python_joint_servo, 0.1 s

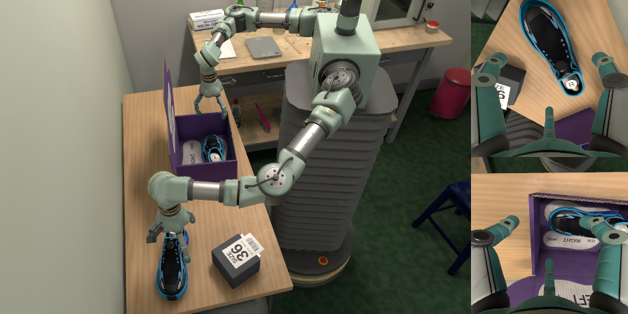R joints 86 18 -95 95 120 -103 32, 475 -37 1017, -6 0 -100, 22 97 -2, 105, tips 0 -61 147, 52 30 147, -53 30 147. L joints 60 58 -53 62 -148 113 -35, 517 557 990, 0 3 -100, 100 6 0, 142, tips 0 79 147, 68 -40 147, -68 -40 146. Torso joints 491. Base. Camera 288 1109 1941, 6 -69 -72, -100 -8 -1
right.servo_j([1.492, 0.317, -1.653, 1.662, 2.102, -1.792, 0.561])
right.gripper.move(0.105)
right.move_thumb(0.000, -0.061, 0.147)
right.move_index(0.052, 0.030, 0.147)
right.move_middle(-0.053, 0.030, 0.147)
left.servo_j([1.055, 1.012, -0.924, 1.085, -2.577, 1.976, -0.608])
left.gripper.move(0.142)
left.move_thumb(0.000, 0.079, 0.147)
left.move_index(0.068, -0.040, 0.147)
left.move_middle(-0.068, -0.040, 0.146)
torso.move(0.491)
base.move(0.000, 0.000, 0.000)

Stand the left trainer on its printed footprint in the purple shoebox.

right.servo_j([1.456, 0.252, -1.606, 1.632, 2.102, -1.862, 0.332])
right.move_thumb(0.000, -0.061, 0.146)
right.move_index(0.053, 0.030, 0.147)
left.servo_j([1.054, 1.012, -0.924, 1.085, -2.577, 1.975, -0.607])
left.move_index(0.069, -0.040, 0.146)
torso.move(0.492)
